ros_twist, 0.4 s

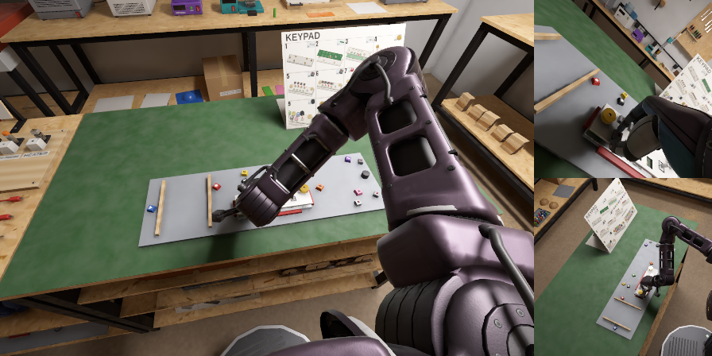R 427 -125 45, 5 -2 -100, 95 -30 5, 9, tips 14 23 104, 13 51 105, 5 38 54, -8 35 48, -18 34 44. Base. Head -24 52. Camera 120 -32 557, 57 -25 -78, -40 -92 0

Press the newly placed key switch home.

twist: {linear: {x: -0.030, y: 0.008, z: 0.036}, angular: {x: 0.02, y: 0.10, z: 0.00}}
gripper: {position: 0.010}
thumb: {thumb_x: -0.003, thumb_y: 0.003, thumb_z: 0.000}
index: {index_x: -0.001, index_y: 0.004, index_z: -0.001}
middle: {middle_x: 0.000, middle_y: -0.003, middle_z: 0.008}
ring: {ring_x: 0.000, ring_y: -0.003, ring_z: 0.010}
little: {little_x: -0.001, little_y: -0.004, little_z: 0.008}
cmd_vel: {linear: {x: 0.000, y: 0.000}, angular: {z: 0.000}}
head: {pan: 0.00, tilt: 0.00}
